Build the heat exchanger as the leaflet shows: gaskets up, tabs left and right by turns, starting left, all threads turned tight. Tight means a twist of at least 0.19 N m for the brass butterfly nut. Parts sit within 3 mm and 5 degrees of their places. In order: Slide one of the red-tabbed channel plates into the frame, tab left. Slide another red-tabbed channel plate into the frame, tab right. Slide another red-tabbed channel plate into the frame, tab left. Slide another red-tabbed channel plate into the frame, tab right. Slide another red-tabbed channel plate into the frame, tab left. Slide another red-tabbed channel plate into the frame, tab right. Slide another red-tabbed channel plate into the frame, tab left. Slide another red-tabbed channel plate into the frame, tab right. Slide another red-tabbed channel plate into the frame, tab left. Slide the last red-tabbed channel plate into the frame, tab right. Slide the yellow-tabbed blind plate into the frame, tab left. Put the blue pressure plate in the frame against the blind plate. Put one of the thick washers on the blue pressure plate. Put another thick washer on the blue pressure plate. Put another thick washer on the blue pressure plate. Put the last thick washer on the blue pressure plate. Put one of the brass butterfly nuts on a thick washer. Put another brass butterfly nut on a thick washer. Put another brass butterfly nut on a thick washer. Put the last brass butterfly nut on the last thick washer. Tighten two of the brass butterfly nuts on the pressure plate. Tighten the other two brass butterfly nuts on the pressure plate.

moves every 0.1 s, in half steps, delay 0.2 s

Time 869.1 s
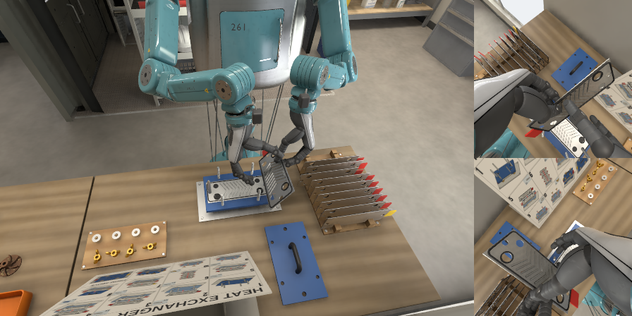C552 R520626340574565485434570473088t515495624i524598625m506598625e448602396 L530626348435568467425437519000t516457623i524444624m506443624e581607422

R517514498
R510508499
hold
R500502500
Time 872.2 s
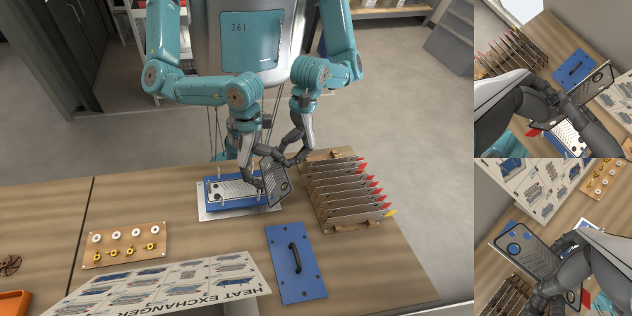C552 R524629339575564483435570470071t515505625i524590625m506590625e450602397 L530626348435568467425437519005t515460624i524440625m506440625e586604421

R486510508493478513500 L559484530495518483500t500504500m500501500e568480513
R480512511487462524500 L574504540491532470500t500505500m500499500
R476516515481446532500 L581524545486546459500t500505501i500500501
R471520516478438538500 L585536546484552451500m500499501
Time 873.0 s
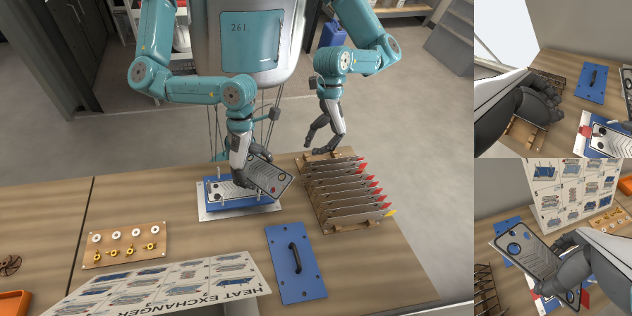C552 R516636345553585505447538424071t515505625i524590625m506590625e439599395 L559631364458589481425478563012t515467625i524440626m506439625e618597437

R474522522478436540500 L583544553483556450500
R475522523476436539500 L582544549483552450500
R475524523479436536500 L576550546483548453500
R477530519482448531500e473486501 L560562537488538464500
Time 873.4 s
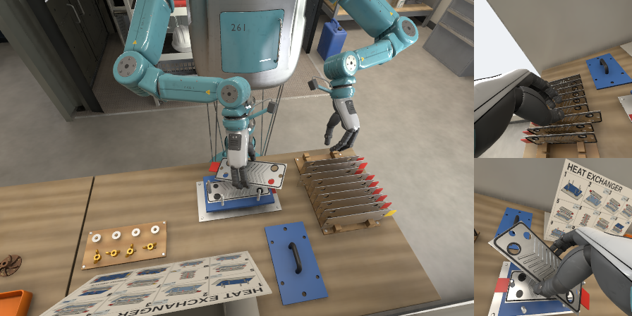C552 R509642349522597508483512402071t515505625i524590625m506590625e432596395 L578641375486597481455511589012t515467625i524440626m506439625e632591455

R483536514487462524500 L540570525492526477500
R491532508494478514500 L519560512496514487500
R497524503498490504500 L506544503
R500512500 L500522500
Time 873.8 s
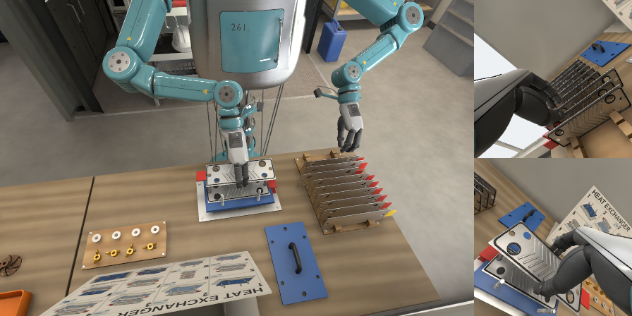C552 R504647353502600500514499401071t515505625i524590625m506590625e428594395 L589652382503597474482526595012t515467625i524440626m506439626e636589464

R499504501500500500500
Rt502519499i500492500m499491499 L500500500
hold
hold
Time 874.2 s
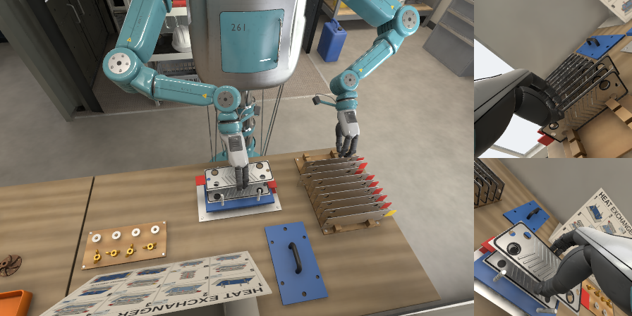C552 R503651353499600499519499402071t515505625i524590625m506590625e428595396 L590658382505596474484526595012t515467625i524440626m506439626e635591465

R501500499 L500506500
R501502499500500503500 L499514501
R501510499500500506500 L498524504501498501500
R501516499500500506500 L500530506
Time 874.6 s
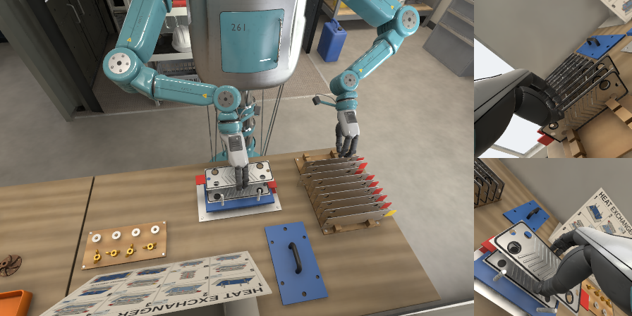C552 R504651353499600499519499402071t516505625i524591625m506590625e428595396 L590659382504596474484526595012t515467625i524440626m506439626e634592465

R500526500 L498526504504500502500
R500534500t500518499i500491501 L498520504510500502500t500496500m500503500
R500542500 L501512499517500503500t500494500m500505500
R500548500 L502504493521500502500t500494500m500506500
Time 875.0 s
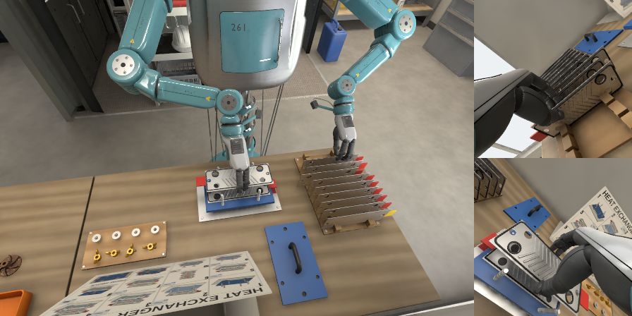C552 R503655353496600499519500402071t516505625i524591625m506590625e430598397 L590664383504597477483524596012t515467625i524440626m506439626e633594464

R501546501 L500500494517500503500t500494500m500500499
R501540501 L500498497510500502500t500498499i500502500m500502499
R501528501 Lt501494497i499504499m500504498
R500516500 Lt502487495i498508498m500509497
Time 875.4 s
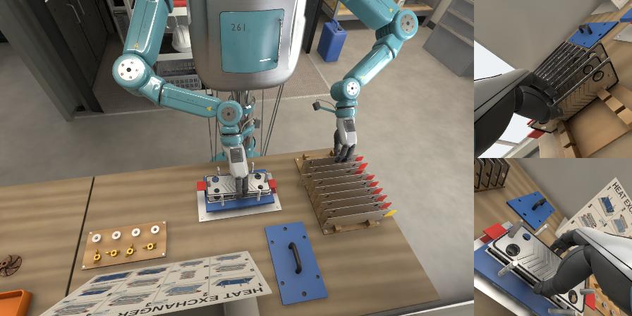C552 R503665353496600499519500402071t515505624i524591626m505590625e432602399 L590665383501599489483512598004t515460625i524440626m506442626e633592461

Rt502519499i500488500m501493500 Lt502483493i498509497m499510496
Rm501495500 Lm499510495
Rt502518499i499490500m501497500 Lm499510495
Rt502516499i499493500m500500501
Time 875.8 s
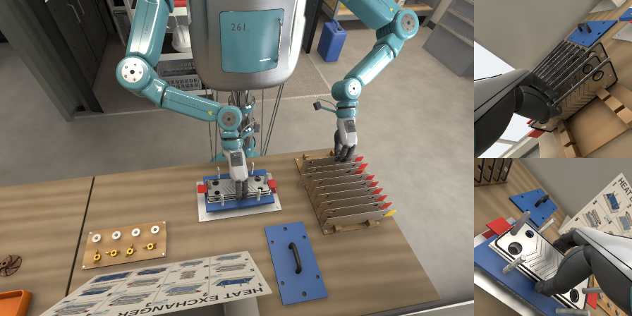C552 R504668353496600499519499402063t515507624i524588626m506581624e432602399 L590665383502599489483511598000t515457623i523444625m506444626e633592460

Rt501509500i500496500m500501501
Rt500503500i500499500m500501500
Rt500499500i501500500
Rt500499500i500501500m500502500
R500502500t500499500i500502500m500503500
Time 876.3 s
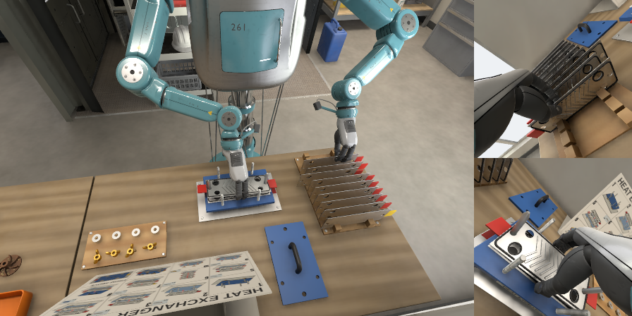C552 R504668353496600498519499402064t514505624i525588625m506580624e432602399 L590665383502599489483511598000t515457623i523444625m507444625e633592461

Rt500499500i500503500m500504500
Rt500495500i500506500m500510501
Rt501491500i500509500m500519501
Rt501493500i499506500m500520501
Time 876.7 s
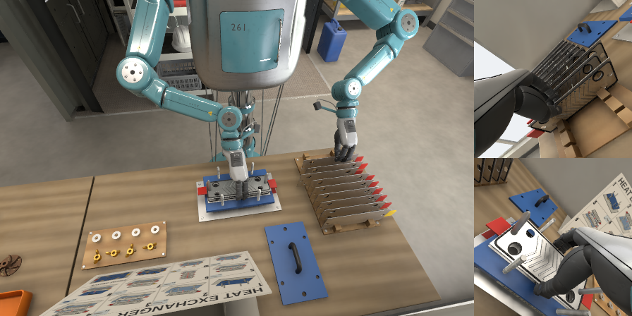C552 R504668353496600499519499402068t514503624i525591625m506582624e432603399 L590665383502599489483511598000t515457623i523444625m507444625e633592461

Ri499502500m500517500
Rm500502500
Rm500496500 Lt501486494m499510495
Rm500494500
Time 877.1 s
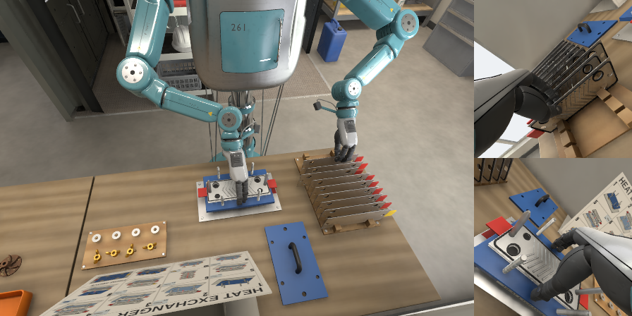C552 R504668353496600499519500402091t515495624i524598625m506604625e432603399 L590665383502599489483511598000t515457623i523444625m507444625e633592461

hold
hold
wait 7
R500484500e497488491 L500490500504500502500e503488492
R500462500 L499476499507500502500
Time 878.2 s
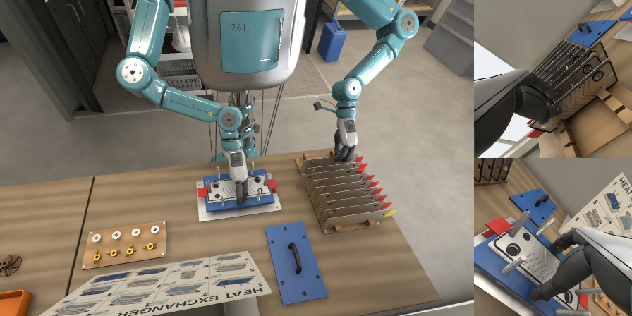C552 R504668353496600499519500402088t515495624i524598625m506599625e432602399 L590665383502599489483511598000t515457623i523444625m506444625e633592461

R501430504 L500452497510500502500
R504404513496498498500 L500428497514500503500
R510390531486494497500e479468487 L495406491515498505500
R517392550477488497500e482472490 L484398483518496508500
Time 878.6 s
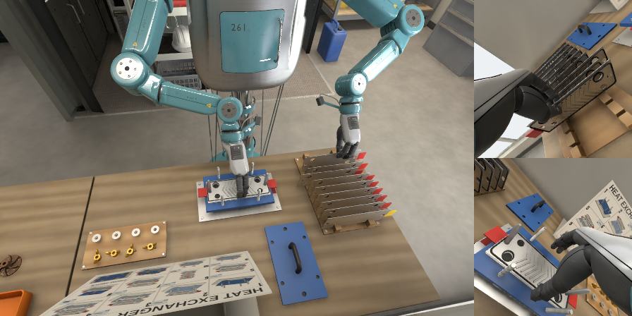C552 R504654354497600497519498402088t515495624i524598625m506599625e429597397 L590656382500600497483503598000t515458623i523444625m506445625e635587459

R524398566470484495500e492484494 L462412456528492518500
R532408572465482495500e503494494 L438436432540490531500
R548428551462480495500e523500492 L419454414550486538500
R566450526461478493500e540506490 L409464407554484543500
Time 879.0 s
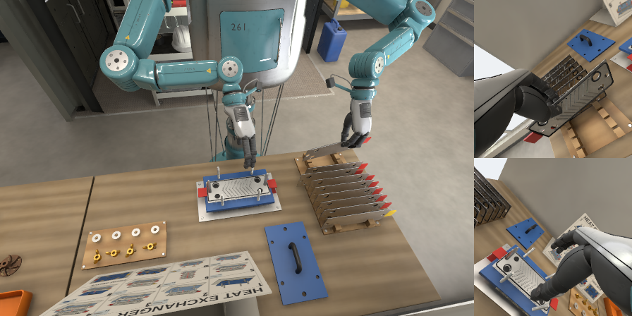C552 R509632366502597476529477407088t515495624i524598625m506599625e427594395 L582638375486598516479481596000t515458623i523444625m506445625e632582445

R578474501462480492500e548510490 L413472414550486541500
R583492483465480492500e551510493 L424478426544488535500
R587498473463480493500e551508496 L440482439536488529500t500486495
R590500470462480492500e555510497 L455488455528490521500
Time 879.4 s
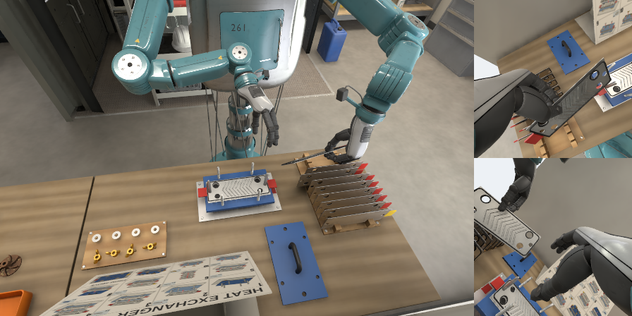C552 R525625366513587452540451423088t515495624i524598625m506599625e437595393 L563631357457577547482442579000t515458623i523443625m506446625e612581421

R580502474466482493500e550508500 L474494472517494512500
R557502482476486495500
R531502490486492497500 L500498497
R513502496
